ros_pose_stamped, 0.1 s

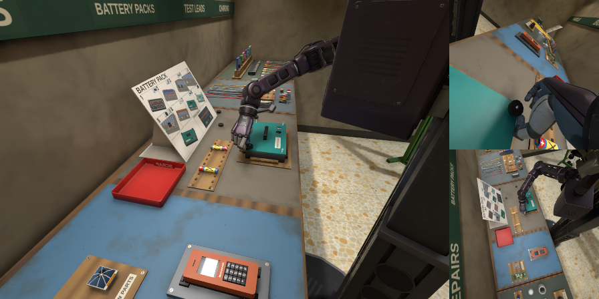R 374 -21 844, 0 0 -100, -33 95 0, 17, tips 13 18 90, 14 60 92, 5 36 63, -9 34 55, -18 33 50. Base. Camera -28 500 1266, 58 -60 -54, -73 -69 -1
pose: {position: {x: 0.3741, y: -0.0210, z: 0.8441}, orientation: {x: -0.166, y: 0.986, z: 0.000, w: 0.002}}
gripper: {position: 0.0174}
thumb: {thumb_x: 0.0125, thumb_y: 0.0182, thumb_z: 0.0903}
index: {index_x: 0.0138, index_y: 0.0601, index_z: 0.0918}
middle: {middle_x: 0.0052, middle_y: 0.0363, middle_z: 0.0626}
ring: {ring_x: -0.0086, ring_y: 0.0342, ring_z: 0.0552}
little: {little_x: -0.0177, little_y: 0.0332, little_z: 0.0502}
base: {forward: 0.0000, left: 0.0000, turn_left: 0.000}

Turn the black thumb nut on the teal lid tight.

pose: {position: {x: 0.3593, y: -0.0239, z: 0.8431}, orientation: {x: -0.165, y: 0.986, z: 0.000, w: 0.000}}
gripper: {position: 0.0170}
thumb: {thumb_x: 0.0144, thumb_y: 0.0185, thumb_z: 0.0901}
index: {index_x: 0.0138, index_y: 0.0598, index_z: 0.0913}
middle: {middle_x: 0.0052, middle_y: 0.0362, middle_z: 0.0622}
ring: {ring_x: -0.0087, ring_y: 0.0342, ring_z: 0.0549}
little: {little_x: -0.0181, little_y: 0.0333, little_z: 0.0493}
base: {forward: -0.0001, left: 0.0000, turn_left: 0.000}
